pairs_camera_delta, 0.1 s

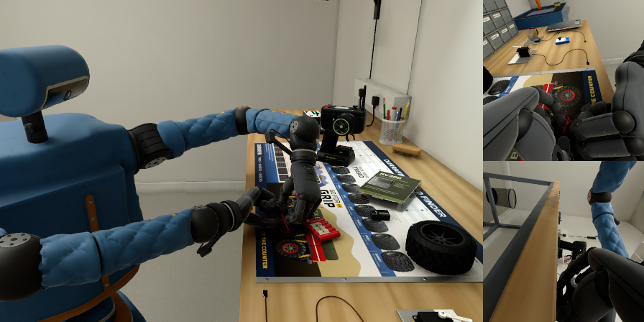R 92 133 784, 90 35 25, 4 -66 75, 10, tips 11 28 123, 25 65 125, 6 45 63, -14 42 57. L 105 136 776, -39 87 30, -37 -45 82, 4, tips 17 -32 107, 25 -61 109, 6 -44 75, -13 -40 67. Camera 1333, -3 -93 -37

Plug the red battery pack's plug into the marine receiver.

R: position x=+0 y=+0 z=+1 rotation rx=-0.1 ry=-0.1 rz=+0.0 grip=-10 thumb thumb_x=+8 thumb_y=+25 thumb_z=-8 index index_x=-2 index_y=-24 index_z=-10 middle middle_x=+0 middle_y=+0 middle_z=+0 ring ring_x=+0 ring_y=-1 ring_z=+1 | L: position x=+4 y=-3 z=-1 thumb thumb_x=+0 thumb_y=+0 thumb_z=+0 index index_x=+0 index_y=+0 index_z=+0 middle middle_x=+0 middle_y=+0 middle_z=-1 ring ring_x=+0 ring_y=+0 ring_z=+0
